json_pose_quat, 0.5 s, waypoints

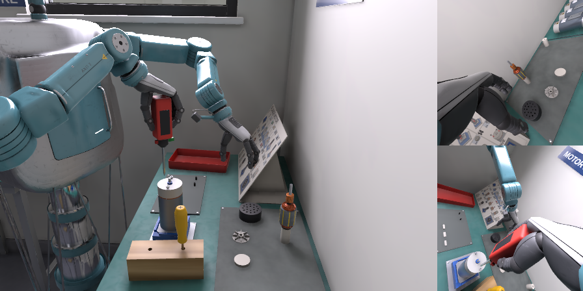R 371 44 367, 1 4 -100, 53 85 4, 36, tips 15 19 124, 24 70 126, 6 70 125. L 497 246 206, 0 0 -100, -100 -1 0, 79, tips 15 -2 125, 24 -96 126, 6 -96 125. Base. Camera 832 -574 619, -40 83 -38, 90 44 1
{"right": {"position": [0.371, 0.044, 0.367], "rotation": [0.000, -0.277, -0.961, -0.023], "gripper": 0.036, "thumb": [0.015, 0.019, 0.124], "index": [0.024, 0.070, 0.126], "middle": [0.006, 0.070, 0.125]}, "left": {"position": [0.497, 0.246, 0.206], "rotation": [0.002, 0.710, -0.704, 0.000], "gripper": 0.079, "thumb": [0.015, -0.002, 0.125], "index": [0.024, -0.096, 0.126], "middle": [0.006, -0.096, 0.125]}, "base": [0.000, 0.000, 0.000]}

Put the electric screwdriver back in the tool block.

{"right": {"position": [0.380, 0.002, 0.368], "rotation": [0.006, -0.091, -0.996, -0.027], "gripper": 0.021, "thumb": [0.017, 0.050, 0.115], "index": [0.022, 0.054, 0.121], "middle": [0.006, 0.055, 0.120]}, "left": {"position": [0.493, 0.241, 0.208], "gripper": 0.085, "thumb": [0.015, 0.003, 0.125], "index": [0.024, -0.097, 0.126]}}
